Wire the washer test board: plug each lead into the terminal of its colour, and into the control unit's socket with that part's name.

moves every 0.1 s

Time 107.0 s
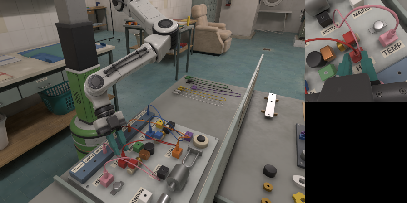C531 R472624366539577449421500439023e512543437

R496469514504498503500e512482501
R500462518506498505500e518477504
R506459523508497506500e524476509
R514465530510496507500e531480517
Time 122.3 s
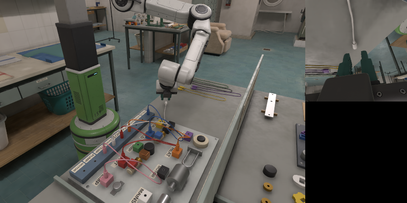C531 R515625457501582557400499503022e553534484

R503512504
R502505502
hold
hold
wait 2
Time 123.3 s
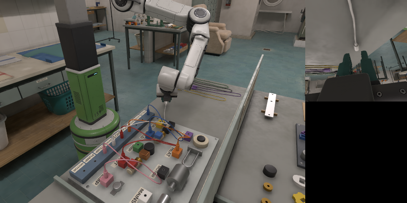C531 R516628460504578563400500506022e551538482

R500511516513504499500
R500513515512504499500
R500515513509503499500e490513488
R501515510506501499500
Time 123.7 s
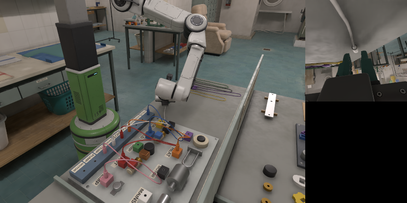C531 R516634466508566574401500511022e547544477

R500512506503501500500
R500508504
R500504501500500500500
hold
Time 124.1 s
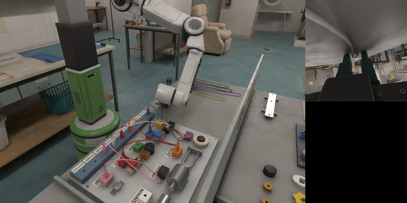C531 R517637468509564576401500512022e546547476

hold
R500501500500500500478
hold
hold
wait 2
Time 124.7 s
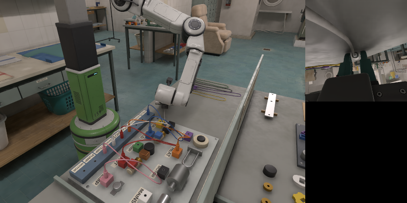C531 R517637468509564577401500511015e546547476

hold
hold
hold
R499496499499500500500
R499489497
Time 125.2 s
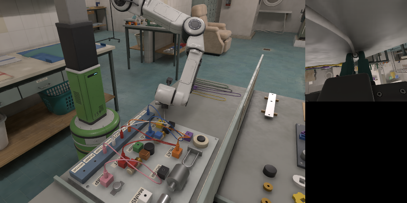C531 R516637468509564576401500511012e546547476

R498477493496498500500
R496466487493496500500e512475507
R496458481489495501500e514468510
R494455475486493501500e514465512
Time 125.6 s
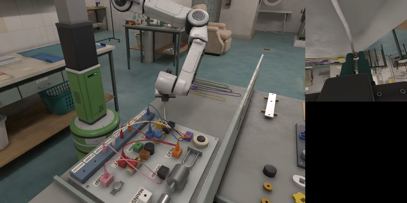C531 R515624462505571570400501507012e550537479

R493455470484492501500
R491459465484492500500
R490467458484492500500
R489475451484492499500
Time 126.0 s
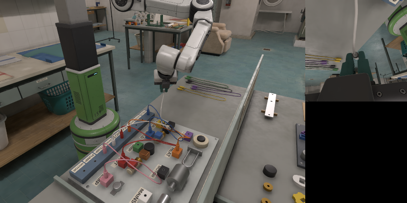C531 R512607448498585552400501496012e554526482

R489485446483492499500e496493487
R489493443483492498500e493495481
R489499441483491498500e491500479
R488501440483491497500e489503477
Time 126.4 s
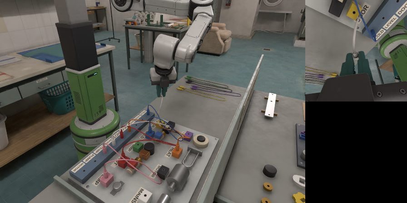C531 R507603424495595530401501483012e551524474

R489502441483492496500e488501476
R489501441483492496500e487501476
R490501440483492496500e486501476
R490501440483492495500e483500473
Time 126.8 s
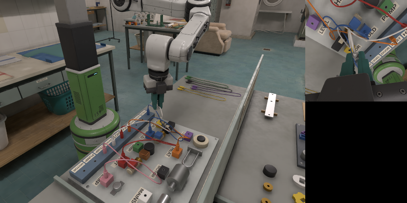C531 R503604400498600506404500471012e545525464

R490501440483492494500
R490500441483492493500
R490500441484492493500e476501471
R490500441484492493500e472499468
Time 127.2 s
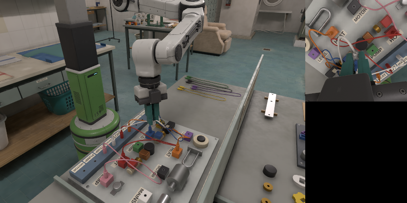C531 R498604375508598484408501460012e536525452

R491500441484492492500e469499468
R492501442484492492500e466500468
R492503442484492491500
R492508444485492491500
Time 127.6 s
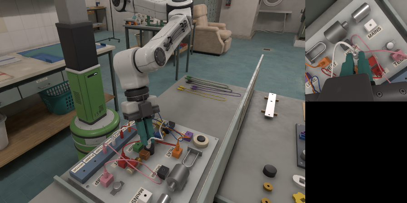C531 R495604350521591465414500450012e522525439

R493517451486492491500
R495526459487493491500
R497532471489495492500
R498531481492496494500e466519490
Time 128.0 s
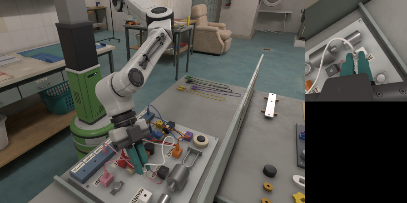C531 R492613333535581452419500441012e504533430

R500524491495498496500
R500515496
hold
hold
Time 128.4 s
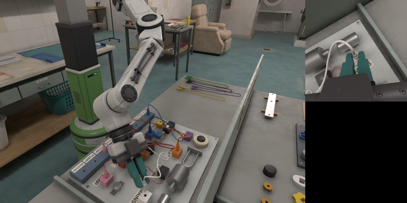C531 R492620330539577449420500440012e498538428

R500500501
hold
hold
hold
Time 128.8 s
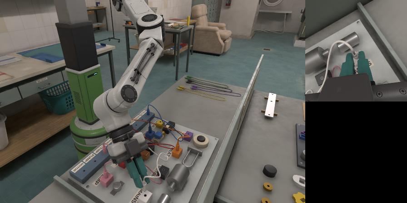C531 R492620330539577449420500440012e498538428

hold
hold
R501506500
R502512500500499500500
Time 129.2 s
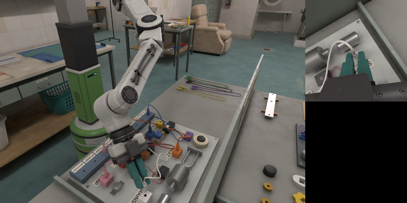C531 R492622330539577450420500440012e498538428

R501513500
R500510500
R500509501
R500508502
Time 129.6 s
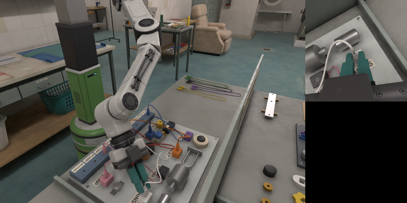C531 R492626330539577449421500439012e495541428

R500509503
R500511503
R499512504
R499513504
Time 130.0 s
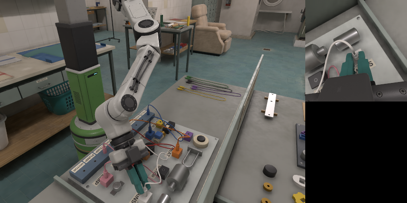C531 R492627330540576448421500439012e495542429

hold
hold
hold
R500504504
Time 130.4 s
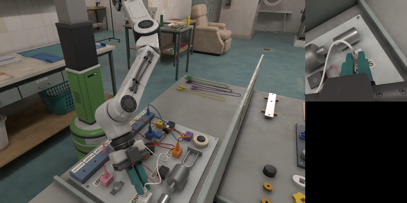C531 R492627330540576448421500439012e495543429

R500500504
R500499504
hold
hold
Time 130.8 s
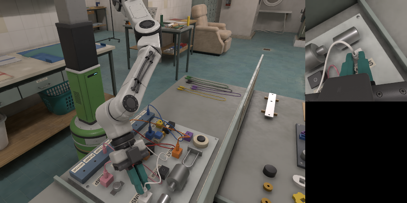C531 R492627330539577449420500439012e495543429

hold
R500499500500500500500
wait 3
R500499500
hold
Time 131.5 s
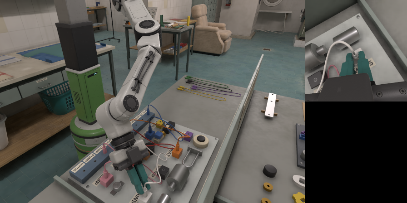C531 R492627330538577449420500439012e495543429

hold
hold
R500499500500500500510
hold
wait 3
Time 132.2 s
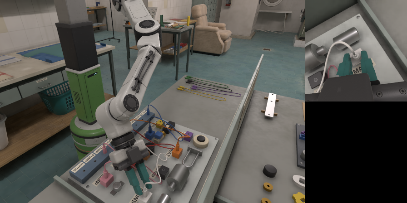C531 R492627330538577449421500439022e495542429

hold
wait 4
R500500501
R500500502501500500500
hold
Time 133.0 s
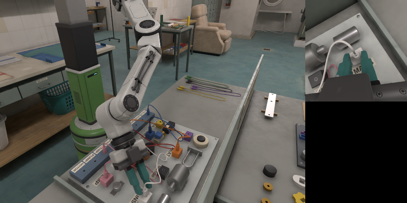C531 R492627331538577450420500439022e495543429

hold
R500499500
R498495503
R496488507
R496477512502499501500
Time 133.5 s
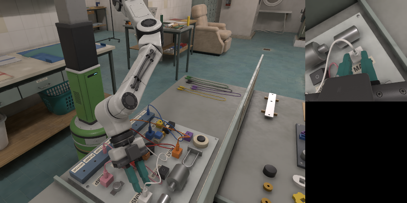C531 R491625332538577450420500439022e498541429

R497466516503498502500
R500459522505498504500e531471506
R504458528508497506500
R511465537509497507500
